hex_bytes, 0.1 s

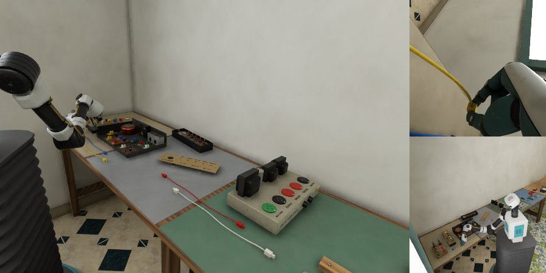R -736 463 1240, -41 69 60, -83 0 -56, 0, tips 15 36 124, 16 57 126, 7 45 63, -10 42 56, -22 42 51. Base. Camera 522, 2 35 94, 100 -5 0

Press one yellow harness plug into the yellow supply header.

8037C17D78AB8968BDFFE800800800800800800800800800800800800800800800800800800
